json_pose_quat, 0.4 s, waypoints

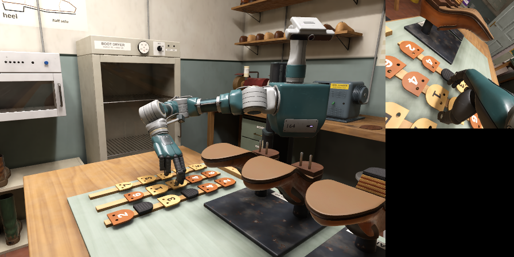R 356 -479 871, 1 0 -100, 80 59 1, 66, tips 15 6 125, 23 87 126, 6 87 126, -10 41 65, -21 39 59. Base. Camera 1098 -396 1208, -97 -3 -23, -3 100 1
{"arm": {"position": [0.356, -0.479, 0.871], "rotation": [0.006, 0.451, 0.893, 0.004], "gripper": 0.066, "thumb": [0.015, 0.006, 0.125], "index": [0.023, 0.087, 0.126], "middle": [0.006, 0.087, 0.126], "ring": [-0.010, 0.041, 0.065], "little": [-0.021, 0.039, 0.059]}, "base": [0.000, 0.000, 0.000]}

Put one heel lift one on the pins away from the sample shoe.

{"arm": {"position": [0.353, -0.476, 0.848], "rotation": [0.006, 0.453, 0.892, 0.004], "index": [0.023, 0.088, 0.126], "middle": [0.006, 0.088, 0.126], "ring": [-0.010, 0.041, 0.066], "little": [-0.021, 0.039, 0.060]}}
